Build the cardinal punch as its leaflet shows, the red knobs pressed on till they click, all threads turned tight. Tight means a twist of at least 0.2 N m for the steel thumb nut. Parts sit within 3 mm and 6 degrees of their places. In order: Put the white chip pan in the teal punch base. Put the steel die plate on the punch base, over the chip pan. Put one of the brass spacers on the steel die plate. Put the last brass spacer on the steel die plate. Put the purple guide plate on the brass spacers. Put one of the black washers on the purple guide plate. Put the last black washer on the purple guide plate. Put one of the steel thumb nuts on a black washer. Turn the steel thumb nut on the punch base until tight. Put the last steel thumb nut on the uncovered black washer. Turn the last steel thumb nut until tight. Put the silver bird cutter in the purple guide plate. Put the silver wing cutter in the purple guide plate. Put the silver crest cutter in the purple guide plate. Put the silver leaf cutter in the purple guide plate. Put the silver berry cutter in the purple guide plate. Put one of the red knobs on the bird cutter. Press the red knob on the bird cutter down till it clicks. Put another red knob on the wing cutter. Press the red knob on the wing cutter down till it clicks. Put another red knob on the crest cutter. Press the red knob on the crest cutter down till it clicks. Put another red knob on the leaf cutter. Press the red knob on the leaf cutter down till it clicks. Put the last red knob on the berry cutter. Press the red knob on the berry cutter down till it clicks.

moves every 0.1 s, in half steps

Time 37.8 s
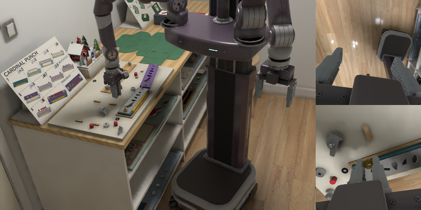C534 R437741629500600500559500581018e442614631 L584679509500600499421500561094e585576561

R544500544499558497500
R555500558498574499500e483502528 Le500502500
R568500572500592500500e477506536 Le500504500
R572500578502600501500
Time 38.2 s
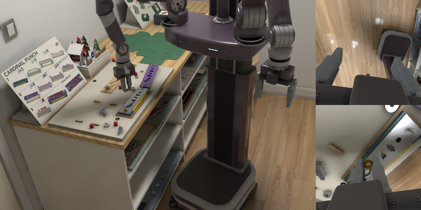C534 R449741642501600500594499534018e439614637 L584679509500600500421500561094e585576561

R572498578502600501500
R570498573500596500500
R562502563501584498500e492526567 Le500502500
R544510544503558499500e498528549
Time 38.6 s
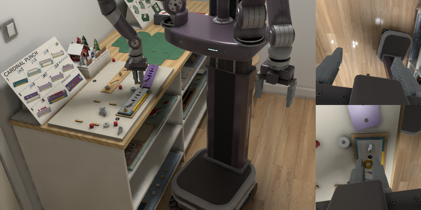C534 R463742656501600499595499470018e435619651 L584679509500600499421500561094e585576561

R524516524503532499500e499526526 Le499498497
R511510509
R503504503500504500500
hold
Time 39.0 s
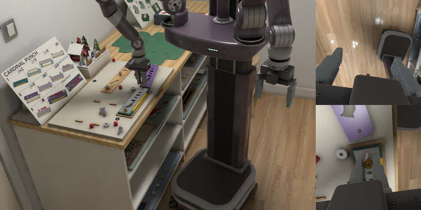C534 R465744658501600500592499461018e435623655 L584679509500600499421500561094e585576561

hold
R498502504
R496508505
R498512504
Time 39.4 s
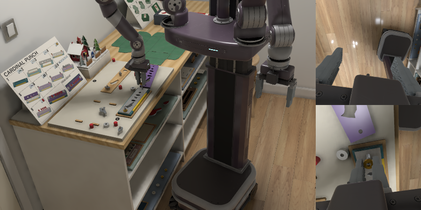C534 R464745658501600500592499461018e435624656 L584679509500600499421500561094e585576561

R499512502
R500506500
hold
hold
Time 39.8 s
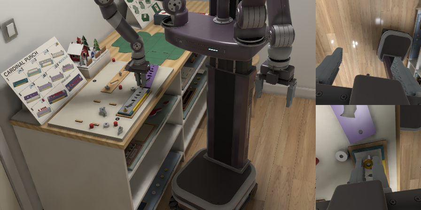C534 R464746658501600500592499461018e434626655 L584679509500600499421500561094e585576561

R501512503
R501526503
R502530501
R502528501
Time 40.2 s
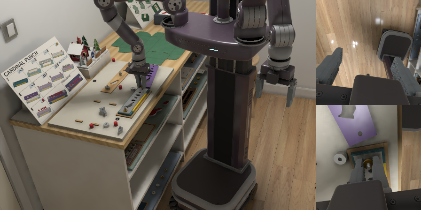C534 R464751658501600500592499461018e434629656 L585679509500600499421500561094e585576561

R502526501
hold
hold
hold
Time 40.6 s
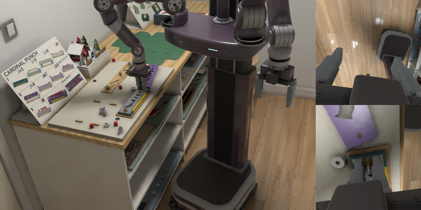C534 R464753658501600500592499461018e433633655 L584679509500600499421500561094e585576561

R501500503500500500512
hold
hold
hold
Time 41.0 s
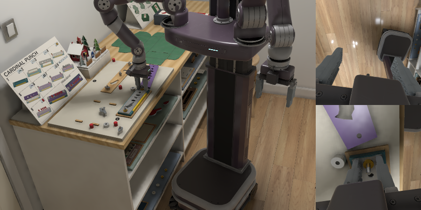C534 R465753658501600500592499461029e433633656 L584679509500600499421500561094e585576561

R500486500
R499462502
R499446522500498500500
R497446556500492500500
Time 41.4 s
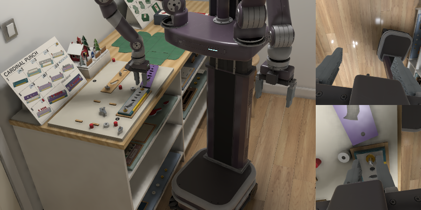C534 R464745661501600500593499462030e434625658 L584679508500600499421500561094e585576561

R501464590500488500511
R508486613500486500500
R531498621500484500535
R556502615502482501500
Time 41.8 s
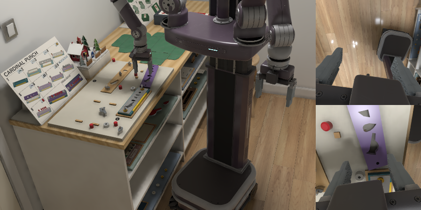C534 R468742683500600499596499473069e442620692 L584679509500600499421500561094e585576561

R561508589505486504507
R543514555510492511500
R519516526512496516500
R505514509511498514500
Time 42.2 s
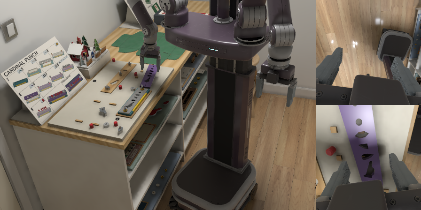C534 R475745694491600504597509478076e456626714 L585679509500600499421500561094e585576561

R499508502507500510500
hold
R500500500
hold
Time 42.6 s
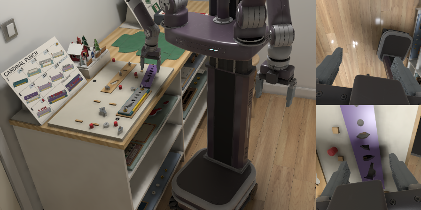C534 R475746694488599506597513479076e456628715 L584679509500600499421500561094e585576561

hold
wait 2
R501498498
hold
R501500498
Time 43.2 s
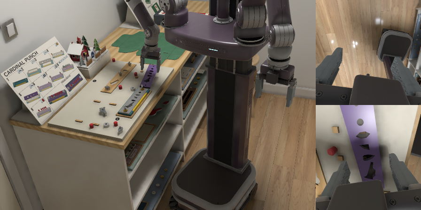C534 R475745694489599506597513479076e456628715 L584679509500600499421500561094e585576561

hold
hold
R496520505499500502493
R492542507497498503492
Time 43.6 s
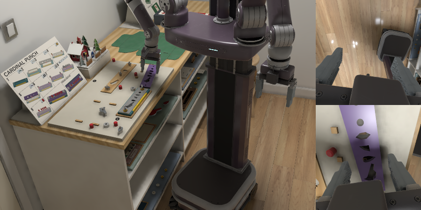C534 R474749694488599506597513479068e456630715 L584679509500600499421500561094e585576561

R492546507
R496538505
R499520502
R500506500
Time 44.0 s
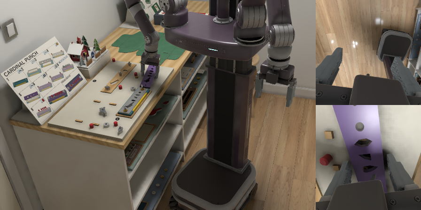C534 R473755695487599505597513479068e457638717 L584679509500600499421500561094e585576561

hold
R500498500500500500460
R500498500500500500460
R500498500500500500460
R502498501500500500490
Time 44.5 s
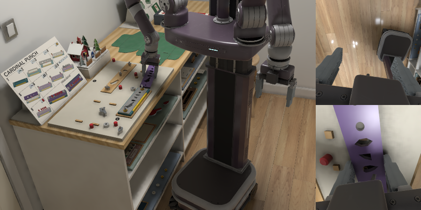C534 R473755695487599505597513479055e457638717 L584679509500600499421500561094e585576561

R502498501500500500490
R501498498500500500490
hold
hold
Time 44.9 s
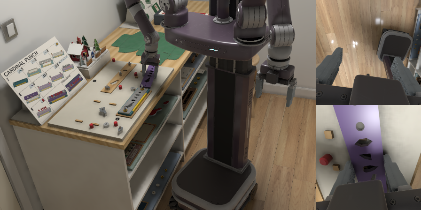C534 R473755695488599505597513479055e456638716 L584679509500600499421500561094e585576561

hold
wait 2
R502486501498500495500
R504468500495500487500
R505448498493500481500
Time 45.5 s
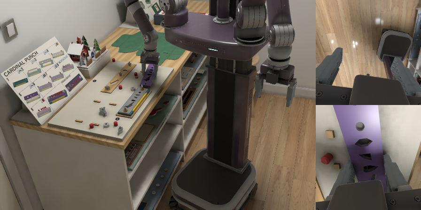C534 R473752695492600503597509479055e455633715 L584679509500600499421500561094e585576561

R503434493495502482500
R491438461496504489500
R479452425498506495500
R471474399499508497500e417486358 Le500502500
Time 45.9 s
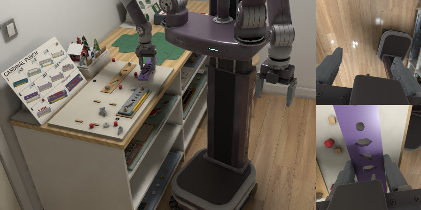C534 R472740687501600500597499476055e447619701 L585679509500600499421500561094e585576561

R466490386498510499500e426500329
R462500380497510501500
R464500379497510501500
R466498380497510501500
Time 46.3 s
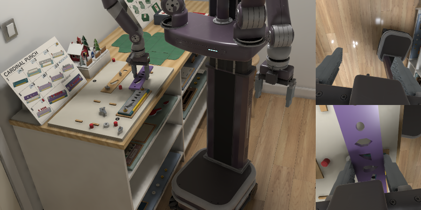C534 R464740663502600501595499469055e436618662 L584679509500600499421501561094e585577561

R467498382497510501500
R468498389497510501500
R470502401497508501500
R479516434497506501500
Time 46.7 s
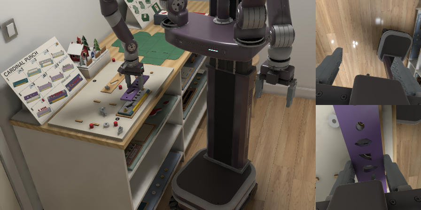C534 R457740640501600501592499462055e442614634 L584679509500600499421500561094e585576561

R489526466
R496520489
R499506497
hold
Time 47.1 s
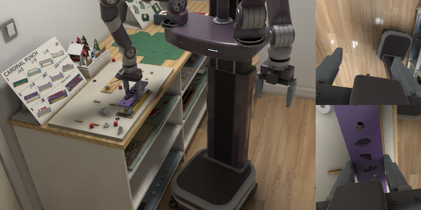C534 R455744635501600500592499461055e443618629 L584679509500600499421500561094e585576561

hold
hold
hold
R501498503
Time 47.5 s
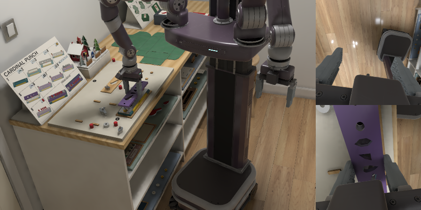C534 R455744635501600500592499461055e443618629 L584679509500600499421500561094e585577561

R500498504
hold
hold
hold
R501502503
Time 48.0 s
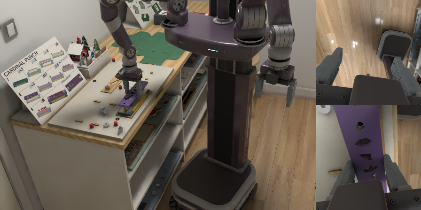C534 R455744635501600500592499461055e443618630 L584679509500600499421500561094e585576561

R498508505
R498508505
R499506502
R502504501
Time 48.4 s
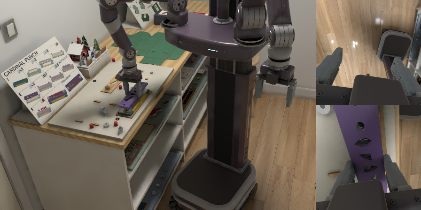C534 R455746636501600500592499461055e442620630 L584679509500600499421500561094e585576561

hold
hold
hold
R502508501
R502520501
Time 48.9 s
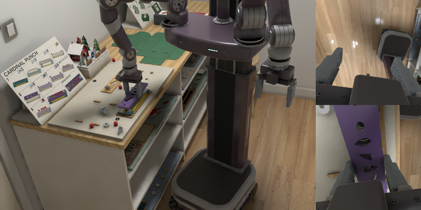C534 R455747636501600500592499461055e442621630 L584679509500600499421500561094e585576561

R502524501
R502520501
R502512501
hold
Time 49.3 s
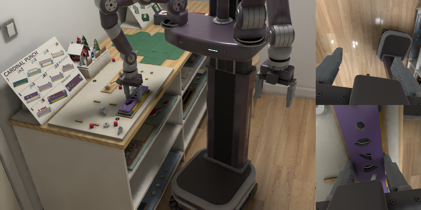C534 R455751635500600500592499461055e441625629 L584679509500600499421500561094e585576561

hold
hold
R503500503500500500511
hold
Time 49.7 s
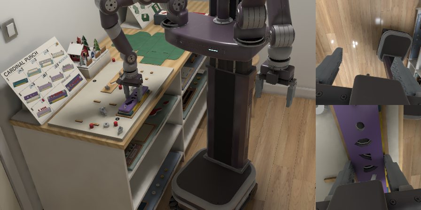C534 R455751636500600500592500461067e441626629 L584679509500600499421500561094e585577561

R502500501
hold
R499494502
R499474502500498500500
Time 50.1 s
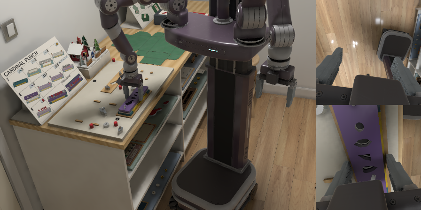C534 R455751636500600500592500461066e441625629 L584679509500600499421500561094e585577561

R499454497500490500497
R493454486500458500500
R485468474500422500497
R481484465500402500500
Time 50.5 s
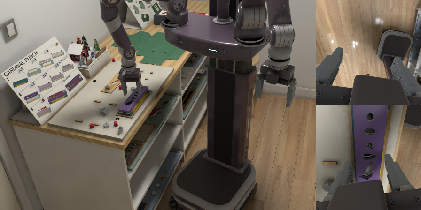C534 R454743633500600500600500490060e444616628 L584679509500600499421500561094e585577561

R477494463500394500497
R479500464500392500500
R479500464500392500497
R480498462500392500500
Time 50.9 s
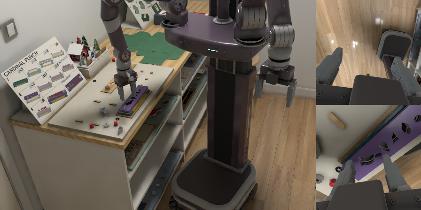C534 R449743624500600500578500563054e447615624 L584679509500600499421500561094e585576561

R479498464498390499497
R479498464498390499500
R480498467500402500500
R487498479500438500500
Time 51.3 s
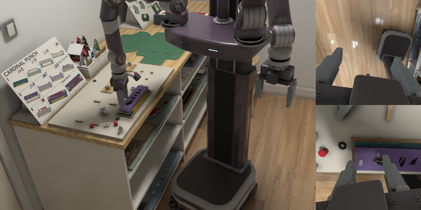C534 R444743616501600500510500599051e449615620 L584679509500600499421500561094e585576561

Re493500490 Le500502500
hold
R501500503499500502497
R499500497499486502500
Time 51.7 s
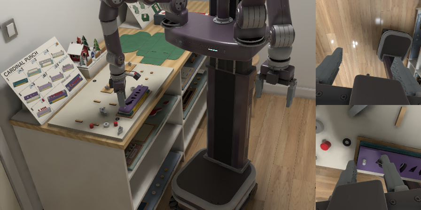C534 R443743615501600500500500600048e448615620 L584679509500600499421500561094e585577561

R493498490500464500500
R489498484500450500500
R488498482500446500497
R486498476500432500500
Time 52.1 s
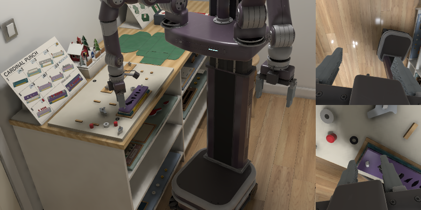C534 R442743612500600500468500595045e449616618 L584679509500600499421500561094e585577561

R483498468498410499497
R482504466499400497500
R482512468499402497500
R486524476498430499500
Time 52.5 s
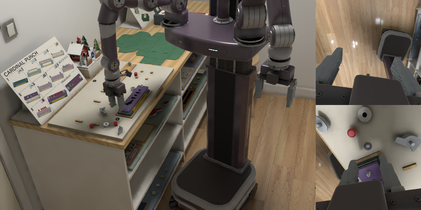C534 R438744605501600501415500553042e449618615 L584679509500600499421500561094e585577561

R493534490498466499500
R498528499498488499500
R499512502
R499500502499500502500
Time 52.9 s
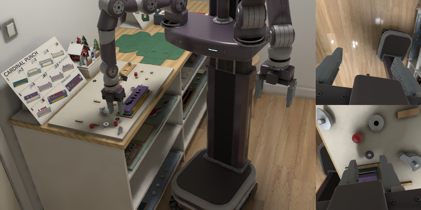C534 R437749603501600500408501539042e448624614 L584679509500600499421500561094e585577561

hold
R502498501
R502500501500500500490
R499514502
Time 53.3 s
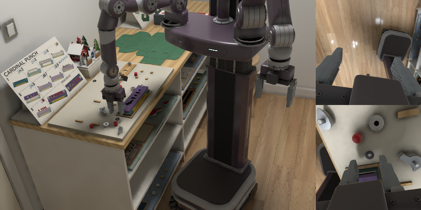C534 R437749603501600500408501539032e448624614 L584679509500600499421500561094e585577561

R497534501
R499542502
R499538502
R499522502
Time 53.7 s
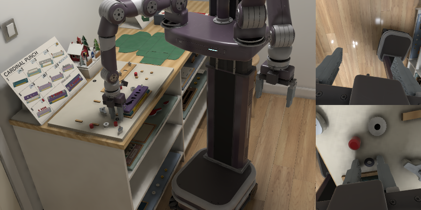C534 R436757603501600500408501539032e447631613 L584679509500600499421500561094e585577561

R501508503499500502497
R501502503
R501502503501500498471
hold
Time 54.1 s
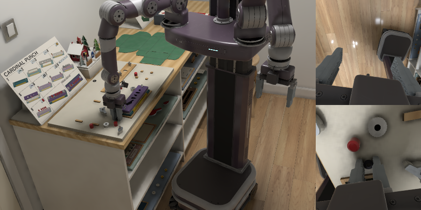C534 R436758603501600500408500539019e447632613 L584679509500600499421500561094e585577561

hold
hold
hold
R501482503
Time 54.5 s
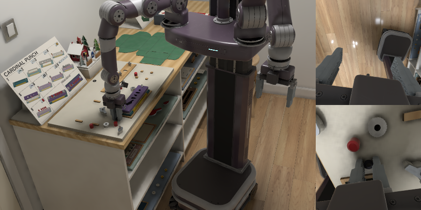C534 R436758603501600500408500539019e447632613 L584679509500600499421500561094e585577561

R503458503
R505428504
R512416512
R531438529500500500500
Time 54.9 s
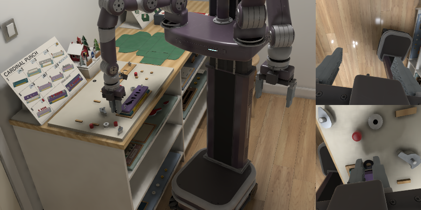C534 R437745604500600500408500539019e449619615 L584679509500600499421500561094e585577561

R546470545
R543494541
R529510528
R515514515
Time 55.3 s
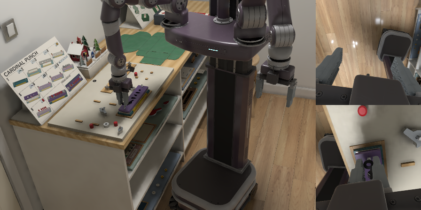C534 R445743612500600500408500539019e450616616 L584679509500600499421500561094e585577561

hold
hold
hold
R499506502
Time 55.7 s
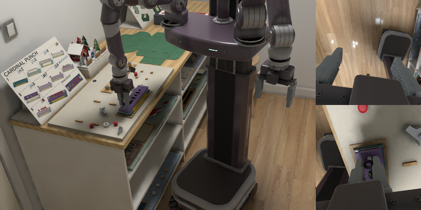C534 R446744612500600500408500539019e449616616 L584679509500600499421500561094e585577561

R497512501
R497514501
R500510500
R502506501
